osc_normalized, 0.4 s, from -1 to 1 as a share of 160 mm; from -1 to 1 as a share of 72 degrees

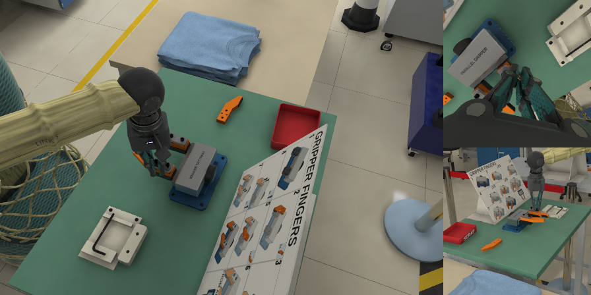R 762 -38 102, 0 0 -100, -82 -57 1, 8. Camera 1060 -401 787, -21 55 -81, 92 38 2

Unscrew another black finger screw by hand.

[-0.045, -0.008, -0.002, -0.002, 0.003, -0.409, 0.60]
